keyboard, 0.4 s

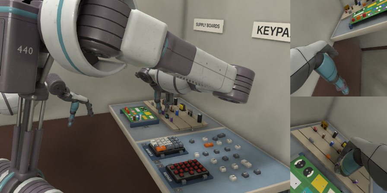R 104 486 1234, 0 100 0, 81 0 59, 8, tips 21 38 154, 24 78 155, 9 54 93. L -332 542 1227, 1 100 5, -57 5 -82, 119, tips 21 14 152, 30 -130 154, 6 -130 154. Base. Camera 528, 1 32 95, 100 -2 0

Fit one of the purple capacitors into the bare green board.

R> f1 x8 thumb 0 8 0 index 1 -9 0
